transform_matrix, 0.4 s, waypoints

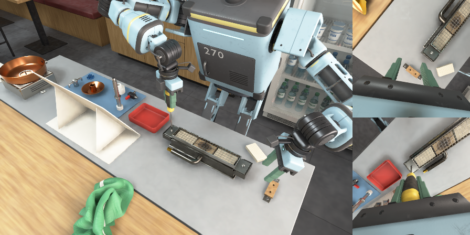R 405 -71 203, 0 1 -100, 39 92 1, 29. L 458 344 152, 16 -34 -93, -90 -44 1, 51. Base. Camera 1006 387 802, -60 -43 -67, -57 82 -1
right matrix: -0.921 0.391 -0.004 0.405 0.391 0.921 0.011 -0.071 0.008 0.008 -1.000 0.203; gripper: 0.029
left matrix: 0.413 -0.897 0.159 0.458 -0.830 -0.442 -0.339 0.344 0.374 0.008 -0.927 0.152; gripper: 0.051
base: 0.000 0.000 0.000

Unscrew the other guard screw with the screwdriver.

right matrix: -0.324 0.946 -0.003 0.406 0.946 0.324 0.012 -0.070 0.012 0.001 -1.000 0.205; gripper: 0.000
left matrix: 0.413 -0.897 0.160 0.457 -0.830 -0.443 -0.339 0.345 0.375 0.007 -0.927 0.152
